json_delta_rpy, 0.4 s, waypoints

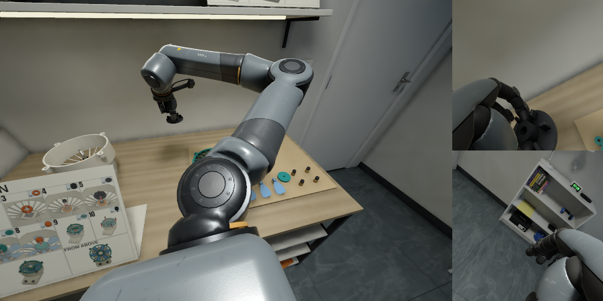R 436 -268 267, -1 0 -100, 100 1 -1, 96, tips 17 -13 122, 29 106 123, 6 107 125, -18 107 121. L -4 684 257, 2 0 -100, 21 -98 0, 10, tips 16 -28 107, 25 -63 109, 6 -45 63, -14 -42 56. Base. Head 76 40. Camera 71 83 552, 19 75 -64, 97 -24 0

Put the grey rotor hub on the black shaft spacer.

{"right": {"position": {"x": -0.1, "y": 0.1, "z": 0.2}, "rotation": {"roll": -0.1, "pitch": 0.0, "yaw": 0.0}, "thumb": {"thumb_x": -0.1, "thumb_y": 0.1, "thumb_z": 0.0}, "index": {"index_x": 0.0, "index_y": -0.1, "index_z": 0.0}, "ring": {"ring_x": 0.0, "ring_y": -0.1, "ring_z": 0.0}}, "left": {"position": {"x": -152.0, "y": 5.3, "z": 0.4}, "rotation": {"roll": 0.7, "pitch": 0.3, "yaw": 8.3}, "grip": 0.00, "thumb": {"thumb_x": 0.9, "thumb_y": -4.1, "thumb_z": -2.1}, "index": {"index_x": 0.0, "index_y": 5.9, "index_z": -2.4}, "middle": {"middle_x": 0.0, "middle_y": -0.1, "middle_z": 0.0}, "ring": {"ring_x": 0.1, "ring_y": 0.0, "ring_z": -0.1}}}
